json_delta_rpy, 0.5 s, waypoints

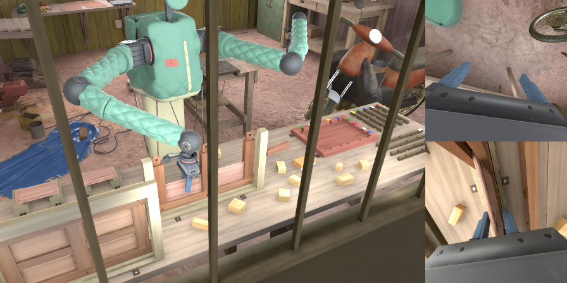R 871 -332 105, -1 -12 -99, -100 9 0, 28. L 247 767 283, 0 0 -100, 0 100 0, 110. Base. Camera 1906 -812 1038, -73 43 -54, 51 86 0

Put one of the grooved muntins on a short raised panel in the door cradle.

{"right": {"position": {"x": -19.4, "y": 0.9, "z": 69.3}, "rotation": {"roll": 0.1, "pitch": 0.3, "yaw": -0.1}}, "left": {"position": {"x": 0.0, "y": 0.1, "z": -0.1}, "rotation": {"roll": 0.0, "pitch": -0.1, "yaw": 0.0}}, "base": {"forward": 0.1, "left": 0.0, "turn_left": 0.0}}
